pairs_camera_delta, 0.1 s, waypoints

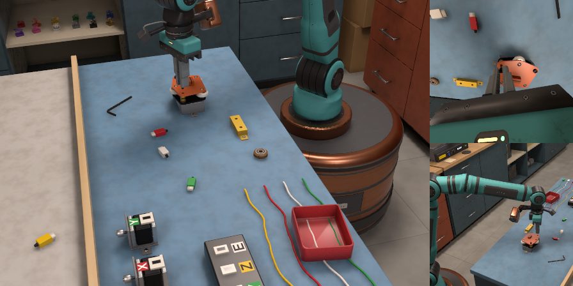R -80 -153 1291, 3 82 57, -60 -44 67, 8. Camera 698, -2 -82 -57

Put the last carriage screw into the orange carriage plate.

position x=+0 y=+5 z=+3 rotation rx=+0.0 ry=-1.3 rz=-0.9 grip=-8
